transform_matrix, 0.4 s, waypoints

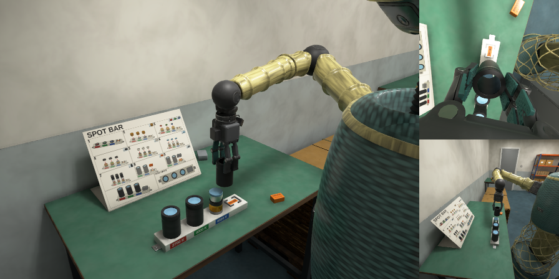R 528 -165 1008, 0 0 -100, -88 47 0, 56. Base. Camera 111 634 1496, 47 -78 -41, -86 -51 0
matrix: -0.467 -0.884 0.002 0.528 -0.884 0.467 -0.003 -0.165 0.002 -0.003 -1.000 1.008; gripper: 0.056
base: 0.000 0.000 0.000

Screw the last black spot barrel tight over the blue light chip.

matrix: -0.469 -0.883 0.000 0.543 -0.883 0.469 -0.003 -0.135 0.002 -0.002 -1.000 0.999; gripper: 0.050
